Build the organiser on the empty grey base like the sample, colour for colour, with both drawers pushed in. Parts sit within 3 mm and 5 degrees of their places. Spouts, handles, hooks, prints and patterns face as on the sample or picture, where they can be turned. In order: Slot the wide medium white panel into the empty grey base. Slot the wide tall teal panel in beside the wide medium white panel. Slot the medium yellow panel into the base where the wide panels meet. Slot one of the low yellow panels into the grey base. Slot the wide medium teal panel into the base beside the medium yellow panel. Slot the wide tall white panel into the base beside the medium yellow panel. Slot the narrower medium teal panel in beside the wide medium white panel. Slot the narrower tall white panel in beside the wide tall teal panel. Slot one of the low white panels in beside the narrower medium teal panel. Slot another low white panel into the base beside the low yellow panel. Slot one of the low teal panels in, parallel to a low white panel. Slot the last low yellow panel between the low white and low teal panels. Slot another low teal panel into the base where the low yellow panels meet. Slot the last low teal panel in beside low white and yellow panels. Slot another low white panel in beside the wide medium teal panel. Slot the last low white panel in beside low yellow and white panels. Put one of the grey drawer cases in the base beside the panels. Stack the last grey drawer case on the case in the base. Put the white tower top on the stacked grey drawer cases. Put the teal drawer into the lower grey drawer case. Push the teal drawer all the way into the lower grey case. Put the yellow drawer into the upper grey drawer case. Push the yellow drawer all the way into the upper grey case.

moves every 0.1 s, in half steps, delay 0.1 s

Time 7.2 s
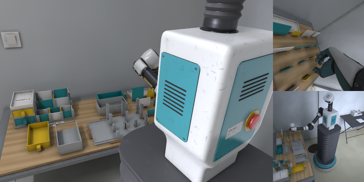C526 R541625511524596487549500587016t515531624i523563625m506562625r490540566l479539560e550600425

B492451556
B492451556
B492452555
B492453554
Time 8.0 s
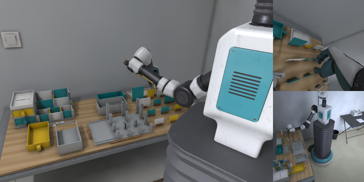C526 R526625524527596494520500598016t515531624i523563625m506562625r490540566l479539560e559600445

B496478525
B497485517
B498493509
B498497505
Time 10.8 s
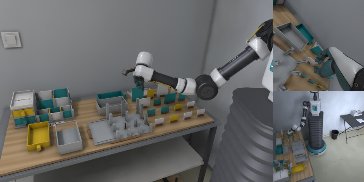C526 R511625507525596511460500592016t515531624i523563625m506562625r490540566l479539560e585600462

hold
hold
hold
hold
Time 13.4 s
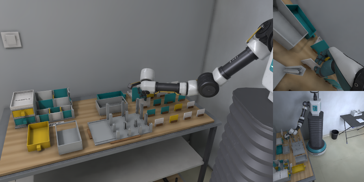C526 R518654529526596511460501592010t515535624i523560625m507559626r490540566l479539560e592603476

R502502498t500504500i500496500m500494500
Rt500504500i500496500m500495499
Rt500499500i500495500m500499499
Ri500495500
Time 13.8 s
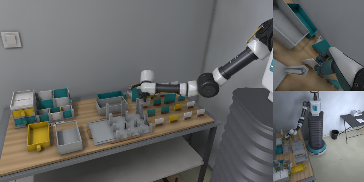C526 R518655529525596510460500592002t515537625i523555625m507553626r490540566l479539560e592603476

Rt500506499i500500499m499497499
Rt501513496i499499498m499494498r500500498l500500499
Rt501518494i499497498m499492497r500500497l500500497
Rt502517494i499494498m499491496r500500497
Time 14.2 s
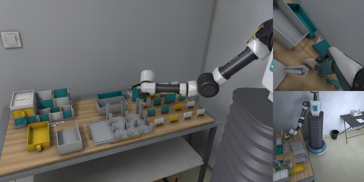C526 R518655529525596510460500592001t515538625i524554625m506553626r490540565l479539559e592603476

R502486498t501515495r500500497l501500497
R502466498m500491495r500500497
R502442498m500491495r500500497l501501498
R500424498r500500497l500500498
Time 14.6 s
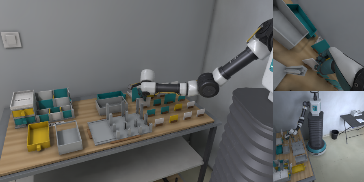C526 R518653530525596511460500592000t515539625i524554625m506553626r490540562l479539556e593603476

R499410492
R495394484r500501497l500500498
R492394469502502500500
R487406453
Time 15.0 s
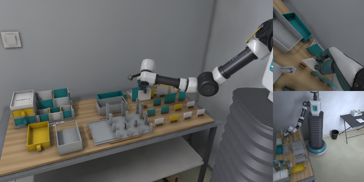C526 R517638528525596511460500592000t515539625i524554625m507552626r491540559l479539553e592602477

R481430434502500500500r499501499l500501499
R472450420504500500500
R465472405504500500500
R460484393504500502500r500501499l500501499
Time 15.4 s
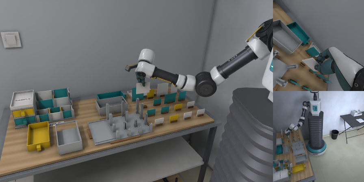C526 R514623518524596512460498592000t515539625i524554625m507552626r490541557l479540552e586600470

R460492393
R461502401502500502500
R470510424502500500500
R480518448502500500500
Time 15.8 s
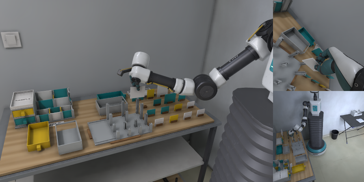C526 R505622498523596514461496592000t515539625i524554625m507552626r490542556l478541551e580597455

R492516473
R499510490
hold
hold
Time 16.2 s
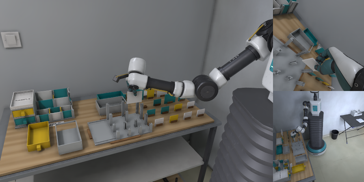C526 R502625491523596515461495592000t515539625i524554625m507552626r490542556l478541551e579595451

hold
R502500498498496500500
R500502500494492500500
R500504502492490499500
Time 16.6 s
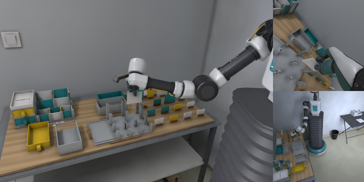C526 R502626491523596514459496591000t515539625i524554625m507552626r490542556l478541551e579595451

R502502502494490498500
hold
R502498498
hold
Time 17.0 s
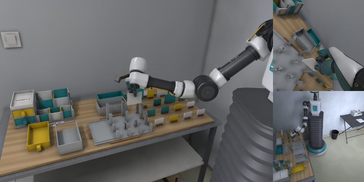C526 R502627492524596512454500589000t515539625i524554625m507552626r490542556l478541551e580596452

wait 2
R502504498
R502510498498500502500
R502514498
R502508498t502515495m499490495r500501500
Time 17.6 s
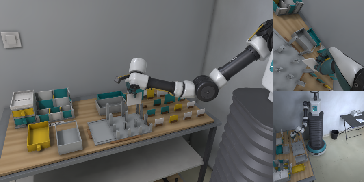C526 R502628491524596512454500589000t515539625i524554625m507552626r490542556l478541551e580596452

R502504498
hold
hold
hold
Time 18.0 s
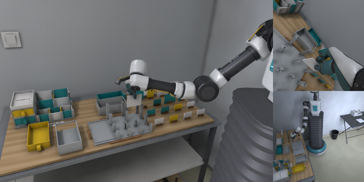C526 R502630491523597511454501589000t516539625i524554625m507552626r490543556l478541551e581597452

R502510500498498498500
R504522500
R504528500496496498500
R504524498
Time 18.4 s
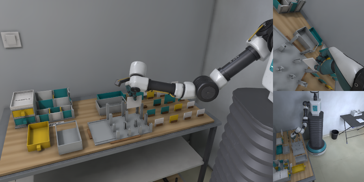C526 R502633492524596511454502589000t516539625i524554625m507552626r490543556l478541551e581597453

R502518498
R502514498
hold
hold
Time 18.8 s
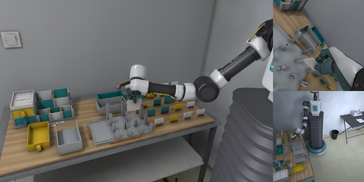C526 R502637492524596510453503588000t516539625i524554625m507552626r490543556l478541551e582598453

hold
R502512498
R502530498
R502544496
R502546496
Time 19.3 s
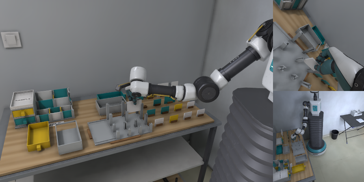C526 R503640492525596510453503588000t516539625i524554625m507552626r490543556l478541551e582598453

R502546496
R502546498
R502536498
R502522498
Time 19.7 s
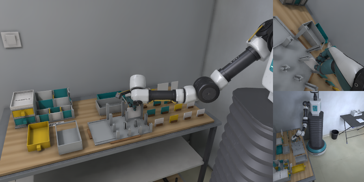C526 R503650492525596510453503588000t516539625i524554625m507552626r490543556l478541551e582598453

R500508496
hold
hold
R502496498
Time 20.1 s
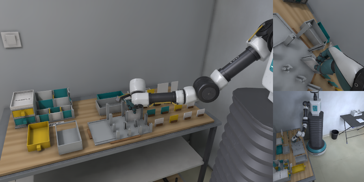C526 R502653492524596510452503588000t516538625i524554625m507553626r490543556l478541551e582598454

hold
Rt500508497i499497499m499495497
Rt500501500i500499500m500499500
Rt500498500i500502500m500502500
Rt500496500i500504500m500504500
Rt500492499i501509499m500511499r500499502l500499501
Ri500508500r500498504l501497503
Rt499496500i500504501m500506500r500499503l501498505
Rt499500500r500499506
